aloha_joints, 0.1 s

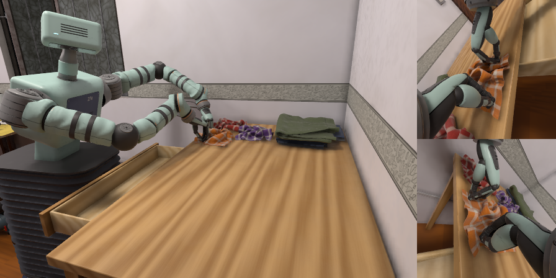R joints 87 2 -51 71 60 -90 66, 560 196 792, 1 0 -100, 81 58 1, 0, tips 11 43 100, 17 44 104, 3 44 103. L joints 96 90 -94 102 127 -38 -21, 566 310 793, 0 0 -100, -67 74 -1, 0, tips 11 -39 105, 18 -40 105, 4 -38 105. Torso joints 116. Base. Camera 843 -876 1160, -22 93 -31, 98 21 -4
[1.668, 1.575, -1.637, 1.779, 2.219, -0.664, -0.363, 0.00, 0.011, -0.039, 0.105, 0.018, -0.040, 0.105, 0.004, -0.038, 0.105, 1.520, 0.037, -0.894, 1.236, 1.043, -1.574, 1.150, 0.00, 0.011, 0.043, 0.100, 0.017, 0.044, 0.104, 0.003, 0.044, 0.103, 0.116, 0.000, 0.000, 0.000]

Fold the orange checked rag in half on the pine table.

[1.667, 1.574, -1.636, 1.777, 2.220, -0.663, -0.365, 0.00, 0.017, -0.072, 0.086, 0.015, -0.019, 0.093, 0.004, -0.029, 0.100, 1.519, 0.036, -0.895, 1.233, 1.043, -1.572, 1.149, 0.00, 0.012, 0.035, 0.104, 0.017, 0.046, 0.106, 0.003, 0.045, 0.105, 0.116, 0.000, 0.000, 0.000]
